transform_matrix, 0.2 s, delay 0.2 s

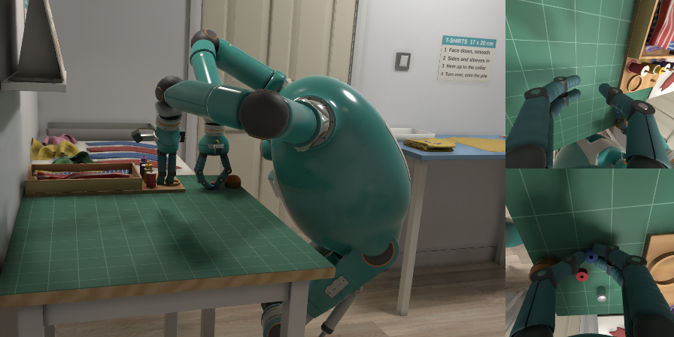R 317 21 18, 0 0 -100, 95 30 0, 11, tips 0 -15 145, 12 12 146, -12 15 147. L 427 237 91, 14 -38 -92, 30 -86 40, 26, tips 0 22 145, 12 -21 146, -12 -21 146. Base. Camera 207 1540 412, 0 -98 -22, -100 -1 6
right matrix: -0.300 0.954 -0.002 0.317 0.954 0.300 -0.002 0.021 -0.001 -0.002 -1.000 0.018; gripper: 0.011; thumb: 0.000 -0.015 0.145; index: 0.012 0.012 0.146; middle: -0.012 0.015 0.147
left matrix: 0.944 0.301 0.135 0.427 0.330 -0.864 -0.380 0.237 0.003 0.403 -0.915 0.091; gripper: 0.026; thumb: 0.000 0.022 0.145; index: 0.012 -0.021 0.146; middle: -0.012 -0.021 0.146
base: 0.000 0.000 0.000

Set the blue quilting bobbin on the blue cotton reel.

right matrix: -0.300 0.954 -0.002 0.317 0.954 0.300 -0.002 0.021 -0.001 -0.002 -1.000 0.026; gripper: 0.000; thumb: 0.000 -0.009 0.143; index: 0.012 0.007 0.144; middle: -0.012 0.009 0.145
left middle: -0.012 -0.020 0.146
